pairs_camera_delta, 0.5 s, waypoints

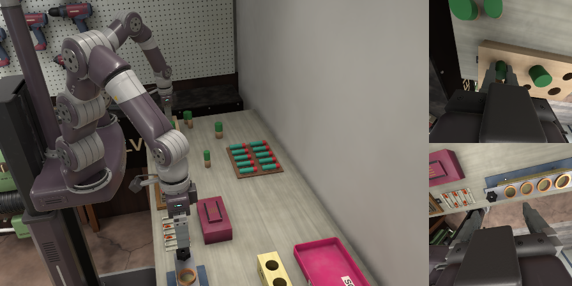R -81 202 875, 6 85 52, 18 50 -85, 94. L -213 -121 1688, 6 85 52, 20 50 -84, 23. Base. Camera 843, -6 -85 -52

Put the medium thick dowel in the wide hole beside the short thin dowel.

R: position x=+0 y=+0 z=+0 rotation rx=+0.0 ry=+0.0 rz=-0.1 | L: position x=-1 y=-2 z=-1 rotation rx=-0.1 ry=-0.1 rz=+0.1 grip=+23 | base forward=+0 left=+0 turn_left=+0.0
